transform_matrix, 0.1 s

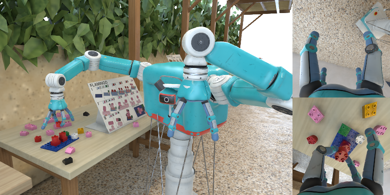R 570 -281 93, 0 0 -100, -29 96 0, 26, tips 0 -19 123, 75 0 122, 0 21 123, -82 0 119. L 404 432 274, 0 0 -100, 0 -100 0, 126, tips 0 73 123, 73 0 123, 0 -73 123, -73 0 123. Base. Camera 813 800 482, -56 -79 -24, -82 58 1
right matrix: -0.958 -0.286 0.004 0.570 -0.286 0.958 0.004 -0.281 -0.005 0.002 -1.000 0.093; gripper: 0.026; thumb: 0.000 -0.019 0.123; index: 0.075 0.000 0.122; middle: 0.000 0.021 0.123; ring: -0.082 0.000 0.119
left matrix: 1.000 -0.001 -0.003 0.404 -0.001 -1.000 0.001 0.432 -0.003 -0.001 -1.000 0.274; gripper: 0.126; thumb: 0.000 0.073 0.123; index: 0.073 0.000 0.123; middle: 0.000 -0.073 0.123; ring: -0.073 0.000 0.123
base: 0.000 0.000 0.000

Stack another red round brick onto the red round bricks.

right matrix: -0.956 -0.295 0.005 0.594 -0.295 0.956 0.004 -0.250 -0.006 0.002 -1.000 0.089; gripper: 0.012; thumb: 0.000 -0.009 0.119; middle: 0.000 0.006 0.116; ring: -0.085 0.000 0.117
left matrix: 1.000 -0.001 -0.004 0.404 -0.001 -1.000 0.000 0.432 -0.004 0.000 -1.000 0.274
